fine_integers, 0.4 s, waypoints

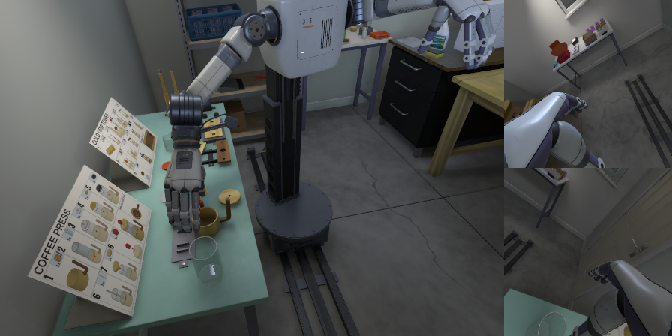R 535 -595 302, 8 -7 -99, 90 -43 10, 96, tips 15 -12 123, 21 106 124, 4 106 125, -13 107 122, -28 104 102. L 610 -12 544, 0 0 -100, -100 0 0, 96, tips 15 12 123, 21 -106 124, 4 -106 125, -13 -107 122, -28 -104 102. Base. Camera 1015 -647 776, -72 29 -63, 43 90 -8
53473,-59511,30211,25724,16243,472,9600,1496,-1207,12305,2110,10568,12423,396,10635,12531,-1254,10671,12162,-2814,10438,10221,61014,-1246,54403,22213,-22206,-1,9600,1510,1198,12309,2107,-10567,12423,400,-10621,12529,-1251,-10688,12155,-2813,-10439,10221,0,0,0

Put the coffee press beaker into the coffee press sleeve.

52015,-57578,25773,24967,19073,-24,9600,1492,-1200,12307,2113,10562,12425,393,10631,12533,-1256,10666,12164,-2815,10434,10224,61007,-1258,54420,22211,-22209,2,9600,1510,1198,12309,2107,-10567,12423,400,-10621,12529,-1251,-10688,12155,-2813,-10439,10221,-16,4,-1
